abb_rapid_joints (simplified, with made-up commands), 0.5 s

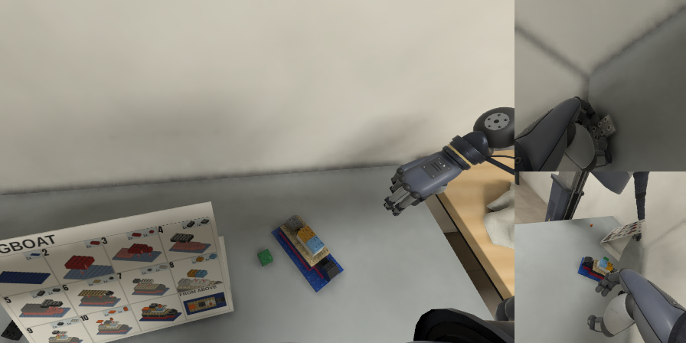R joints 42 88 -58 105 123 -75 -95, 355 -388 172, 0 0 -100, -19 98 0, 43, tips 15 18 125, 24 75 125, 6 76 126, -10 40 66, -21 39 59. L joints 33 71 -66 47 108 -19 -21, 448 726 -2, -4 11 -99, -95 -32 0, 15, tips 17 -25 107, 17 -67 108, 6 -44 69, -10 -40 61, -21 -39 55. Torso joints 722. Base. Camera 124 -10 666, 60 -8 -79, -13 -99 0
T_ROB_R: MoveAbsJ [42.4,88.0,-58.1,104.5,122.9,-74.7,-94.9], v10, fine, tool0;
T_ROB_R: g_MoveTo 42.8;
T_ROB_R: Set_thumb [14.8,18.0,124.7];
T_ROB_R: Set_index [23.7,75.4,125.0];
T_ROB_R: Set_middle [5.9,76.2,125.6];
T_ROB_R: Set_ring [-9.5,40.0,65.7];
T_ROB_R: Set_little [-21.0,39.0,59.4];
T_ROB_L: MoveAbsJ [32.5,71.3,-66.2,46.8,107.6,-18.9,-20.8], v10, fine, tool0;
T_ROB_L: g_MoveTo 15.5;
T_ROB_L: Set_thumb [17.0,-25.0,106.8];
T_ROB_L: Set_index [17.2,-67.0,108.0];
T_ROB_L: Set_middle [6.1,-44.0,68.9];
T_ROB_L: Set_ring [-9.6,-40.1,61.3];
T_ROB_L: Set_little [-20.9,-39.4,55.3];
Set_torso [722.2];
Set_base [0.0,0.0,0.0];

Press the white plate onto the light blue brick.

T_ROB_R: MoveAbsJ [42.3,88.1,-58.1,104.5,123.0,-74.7,-95.0], v10, fine, tool0;
T_ROB_R: g_MoveTo 43.0;
T_ROB_R: Set_ring [-9.6,39.4,65.7];
T_ROB_R: Set_little [-20.8,39.0,59.4];
T_ROB_L: MoveAbsJ [33.0,75.3,-66.7,52.3,105.7,-19.4,-17.9], v50, fine, tool0;
T_ROB_L: g_MoveTo 0.8;
T_ROB_L: Set_thumb [18.2,-40.9,100.3];
T_ROB_L: Set_index [20.0,-51.0,100.5];
T_ROB_L: Set_middle [6.2,-44.1,63.8];
T_ROB_L: Set_ring [-9.6,-40.6,57.9];
T_ROB_L: Set_little [-21.2,-40.5,51.9];
